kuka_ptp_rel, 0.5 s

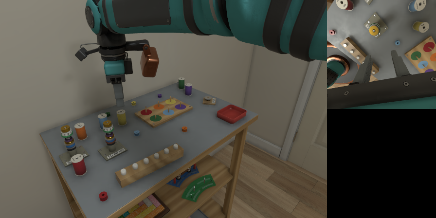R joints 4 2 95 0 82 117, 683 -45 182, 0 0 -100, 86 -51 1, 42. Camera 183 214 456, 66 -56 -50, -66 -75 -3

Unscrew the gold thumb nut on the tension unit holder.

PTP_REL {A1 -3.92, A2 1.29, A3 1.20, A4 0.35, A5 -2.70, A6 41.66}
